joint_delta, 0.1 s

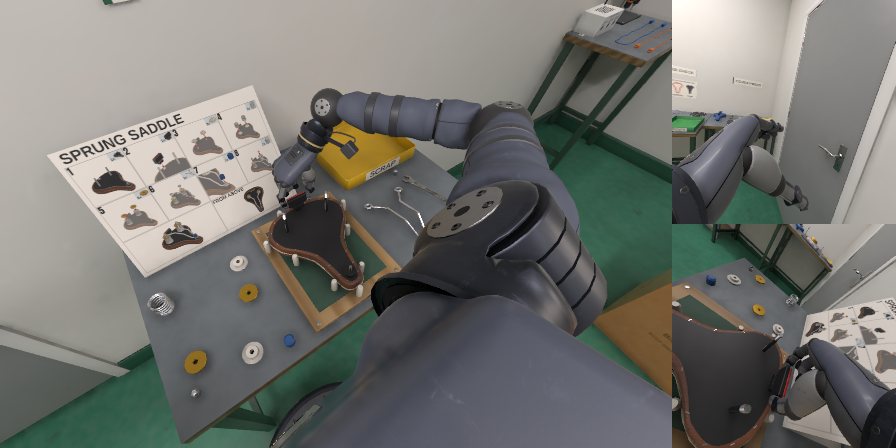R joints 36 72 -45 96 107 -65 -64, 465 -349 897, 1 -1 -100, 27 96 0, 28, tips 15 18 125, 14 77 126, 6 45 63, -10 42 56, -22 42 51. L joints 29 19 1 142 -23 -99 68, 503 360 1205, 86 7 -50, -17 -89 -42, 96, tips 15 12 123, 21 -106 124, 4 -106 125, -13 -107 122, -28 -104 102. Torso joints 714. Base. Head -50 53. Camera 97 -56 1417, 38 -46 -80, -77 -64 0

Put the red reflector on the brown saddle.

R497502500501501503499485t501522496i502479496m500500500r500499500l501500500 B500500500 E501500
